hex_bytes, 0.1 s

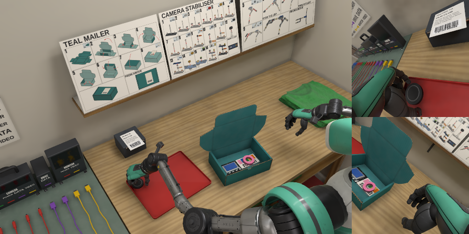R 503 1002 1035, -12 99 1, -63 -9 77, 33, tips 15 23 125, 21 71 126, 4 71 125, -13 72 122, -27 74 109. L -191 1156 880, -1 100 1, 97 1 -23, 41, tips 15 -8 125, 15 -85 126, 6 -43 74, -10 -40 66, -22 -39 59. Base. Camera 2019, -1 66 75, 100 2 0

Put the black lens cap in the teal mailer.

800800800800800800A6780080080080080080080080080080080080080080080080380C80C800800800923800800800800800800800800800800800800800800800800800800
